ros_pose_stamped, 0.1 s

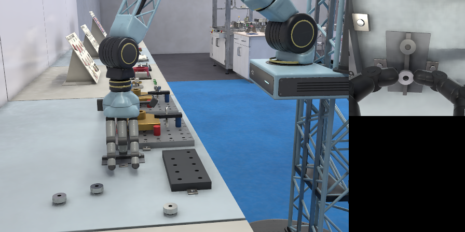R 627 330 28, 0 1 -100, -9 100 1, 20, tips 0 -24 157, 30 108 171, 0 19 160, -30 107 171. Base. Camera 521 1415 427, -4 -96 -27, -100 4 -1
pose: {position: {x: 0.6274, y: 0.3301, z: 0.0278}, orientation: {x: -0.044, y: 0.999, z: 0.005, w: 0.001}}
gripper: {position: 0.0198}
thumb: {thumb_x: 0.0000, thumb_y: -0.0241, thumb_z: 0.1573}
index: {index_x: 0.0303, index_y: 0.1075, index_z: 0.1705}
middle: {middle_x: 0.0000, middle_y: 0.0189, middle_z: 0.1598}
ring: {ring_x: -0.0303, ring_y: 0.1073, ring_z: 0.1705}
base: {forward: 0.0000, left: 0.0000, turn_left: 0.000}

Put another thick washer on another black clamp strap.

pose: {position: {x: 0.6237, y: 0.3241, z: 0.0715}, orientation: {x: -0.044, y: 0.999, z: 0.002, w: 0.000}}
gripper: {position: 0.0051}
thumb: {thumb_x: 0.0000, thumb_y: -0.0221, thumb_z: 0.1573}
index: {index_x: 0.0303, index_y: 0.1135, index_z: 0.1665}
middle: {middle_x: 0.0000, middle_y: 0.0159, middle_z: 0.1588}
ring: {ring_x: -0.0303, ring_y: 0.1093, ring_z: 0.1685}
